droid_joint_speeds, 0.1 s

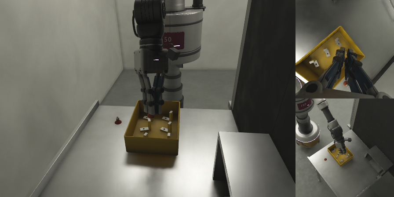R joints 2 72 52 4 34 -42, 761 -10 118, 36 3 -93, 57 -80 20, 8. Torso joints 254. Camera 1256 73 433, -85 -16 -50, -16 99 -6

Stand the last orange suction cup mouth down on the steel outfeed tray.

[0.26, -0.02, 0.03, 0.15, 0.00, -0.37, 0.94, 0.000]
